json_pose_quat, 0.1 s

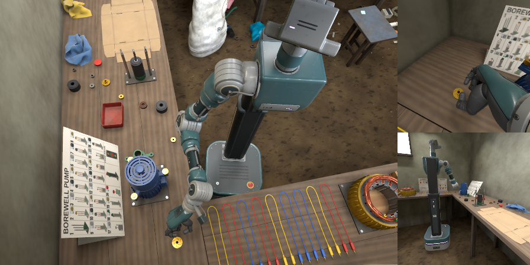R 519 -309 906, 48 16 -87, 30 -95 -1, 11, tips 17 28 107, 17 66 108, 6 43 74, -10 40 66, -21 39 59. Base. Camera 614 -265 2036, -43 0 -90, -5 100 3
{"arm": {"position": [0.519, -0.309, 0.906], "rotation": [0.044, -0.955, -0.146, -0.256], "gripper": 0.011, "thumb": [0.017, 0.028, 0.107], "index": [0.017, 0.066, 0.108], "middle": [0.006, 0.043, 0.074], "ring": [-0.010, 0.040, 0.066], "little": [-0.021, 0.039, 0.059]}, "base": [0.000, 0.000, 0.000]}

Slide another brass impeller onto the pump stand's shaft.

{"arm": {"position": [0.520, -0.321, 0.865], "rotation": [0.032, -0.960, -0.109, -0.255], "thumb": [0.017, 0.028, 0.106]}}
